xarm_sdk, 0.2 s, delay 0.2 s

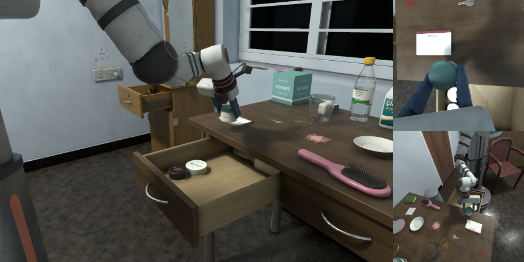R 445 -440 807, 44 -25 -86, -49 -87 0, 54. Camera -427 -505 1079, 91 20 -36, 21 -98 -2
arm.set_servo_cartesian([444.7, -439.5, 806.6, 179.9, -30.3, -29.1])
arm.set_gripper_position(478)

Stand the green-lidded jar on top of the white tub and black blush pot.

arm.set_servo_cartesian([423.6, -415.4, 800.8, 180.5, -29.7, -27.5])
arm.set_gripper_position(367)
